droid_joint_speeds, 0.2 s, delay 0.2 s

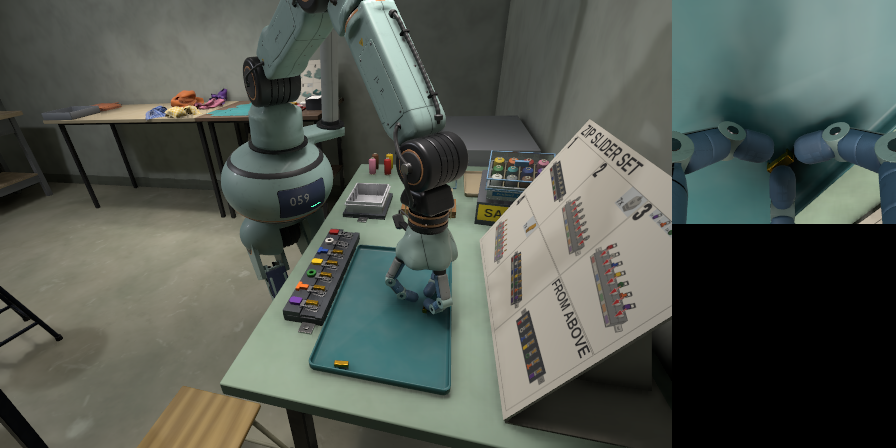R joints 4 49 85 0 38 -50, 554 -39 12, 0 0 -100, 70 72 0, 17, tips 0 -16 133, 14 9 132, -15 8 133. Torso joints 288. Base. Camera 878 -403 433, -75 46 -48, 56 82 -8

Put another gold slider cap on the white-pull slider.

[0.01, -0.02, -0.06, 0.00, 0.08, 0.83, 0.88, 0.000, 0.000, 0.000, 0.000, 0.000, 0.000, 0.000, 0.000, 0.000, 0.000, 0.000, 0.000, 0.00]
